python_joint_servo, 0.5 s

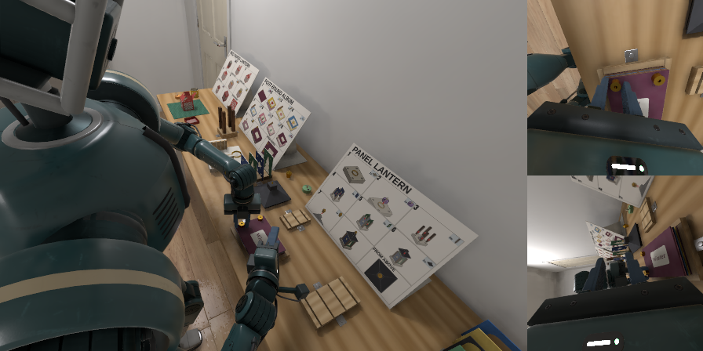R joints -9 30 -33 126 50 -24 -131, 360 -7 170, 56 81 -19, 3 -25 -97, 36. L joints 32 42 -63 120 -133 96 141, 317 154 50, -1 1 -100, 96 -27 -1, 25. Torso joints 473. Base. Camera 164 -336 714, 31 69 -66, 93 -35 7
right.servo_j([-0.165, 0.523, -0.572, 2.199, 0.873, -0.423, -2.279])
right.gripper.move(0.036)
left.servo_j([0.552, 0.725, -1.104, 2.096, -2.320, 1.670, 2.456])
left.gripper.move(0.025)
torso.move(0.473)
base.move(0.000, 0.000, 0.000)

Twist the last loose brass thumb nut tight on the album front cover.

left.servo_j([0.551, 0.726, -1.105, 2.098, -2.323, 1.668, 2.462])
left.gripper.move(0.009)
